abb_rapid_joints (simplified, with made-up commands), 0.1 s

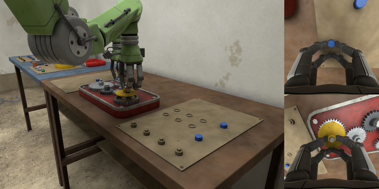R joints -27 -10 29 91 126 140 75, 403 -33 862, 0 0 -100, 21 98 0, 16, tips 18 -15 147, 18 17 147, -18 7 143, -18 -5 143. L joints 15 34 -1 56 146 107 41, 583 329 800, 0 0 -100, 0 100 0, 15, tips 19 14 147, 18 -17 147, -18 -6 144, -18 6 144. Torso joints 774. Base. Camera -15 -624 1082, 59 74 -32, 78 -62 -1
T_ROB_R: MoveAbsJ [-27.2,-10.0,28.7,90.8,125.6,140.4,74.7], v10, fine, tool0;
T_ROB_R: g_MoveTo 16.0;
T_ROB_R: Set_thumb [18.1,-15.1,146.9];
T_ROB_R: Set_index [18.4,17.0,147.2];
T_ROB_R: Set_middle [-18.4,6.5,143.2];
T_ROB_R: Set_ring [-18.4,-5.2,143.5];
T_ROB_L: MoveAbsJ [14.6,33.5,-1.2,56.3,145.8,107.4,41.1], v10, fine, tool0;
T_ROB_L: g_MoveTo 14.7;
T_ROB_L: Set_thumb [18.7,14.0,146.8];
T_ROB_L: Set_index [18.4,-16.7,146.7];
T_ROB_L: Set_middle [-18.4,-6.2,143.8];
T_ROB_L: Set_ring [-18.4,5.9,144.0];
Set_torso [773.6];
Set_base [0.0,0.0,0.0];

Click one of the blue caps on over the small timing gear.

T_ROB_R: MoveAbsJ [-27.2,-10.0,28.8,90.8,125.5,140.6,74.6], v10, fine, tool0;
T_ROB_R: g_MoveTo 1.1;
T_ROB_R: Set_thumb [18.1,-8.1,144.4];
T_ROB_R: Set_index [18.4,6.5,143.2];
T_ROB_R: Set_middle [-18.4,2.5,141.2];
T_ROB_R: Set_ring [-18.4,-1.2,141.5];
T_ROB_L: MoveAbsJ [14.5,32.6,-0.4,57.6,145.0,109.1,40.4], v60, fine, tool0;
T_ROB_L: g_MoveTo 0.0;
T_ROB_L: Set_thumb [18.7,7.6,144.3];
T_ROB_L: Set_index [18.4,-6.9,143.5];
T_ROB_L: Set_middle [-18.4,-7.1,143.7];
T_ROB_L: Set_ring [-18.4,6.8,143.8];
